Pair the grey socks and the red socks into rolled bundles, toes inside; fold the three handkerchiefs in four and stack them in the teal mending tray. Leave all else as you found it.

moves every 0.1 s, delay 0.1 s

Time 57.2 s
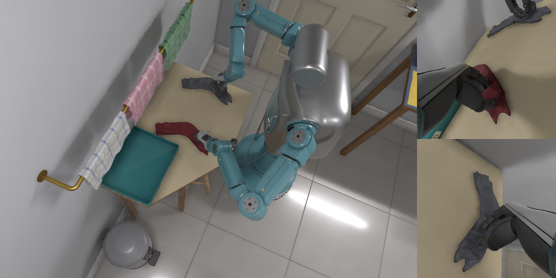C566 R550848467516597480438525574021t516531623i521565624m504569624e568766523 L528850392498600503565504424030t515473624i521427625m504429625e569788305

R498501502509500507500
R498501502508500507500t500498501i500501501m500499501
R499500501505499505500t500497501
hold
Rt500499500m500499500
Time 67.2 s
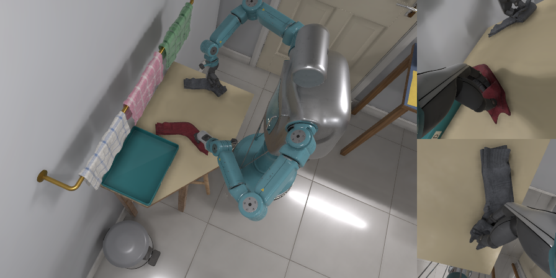C566 R548846468556548433469588537024t515526626i522565627m504565627e580774537 L528850392498600503565504424030t515473624i521427625m504429625e569788305

R499497501506500505500t500488499m501524497
R498499503506500505500i500508499m501523498
R497499505505500505500i500507499m501521499
R496499506505500505500m500519499
R496499506505500504500i500504499m500516500
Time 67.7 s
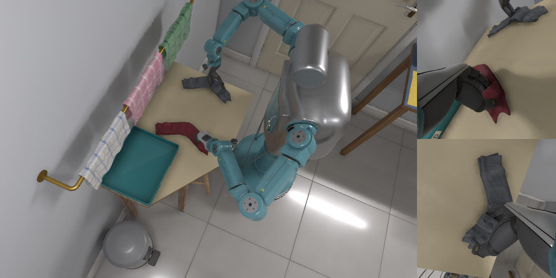C566 R548844469551560438461580546063t515508625i521586625m505585623e580769537 L529850392498600503565504424030t515473624i521427625m504429625e569788305

R496499506505499504500
R496498505505499504500i501500500m500510501
R496498505505500505500i500497501m499506501
R496497504505500505500m499503502
R497497503506500505500m499499502
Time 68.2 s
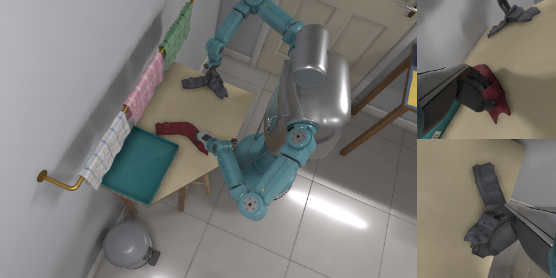C566 R545843472546569445455572553069t515508625i521587625m504596624e580766537 L528850392498600503565504424031t515474624i521427625m504429625e569788305

R498496502507500506500m500496501
R500495500509500508500m500493500
R502494498511500509500m500492500
R504494496512500510500m500493500
R505494495513500511500
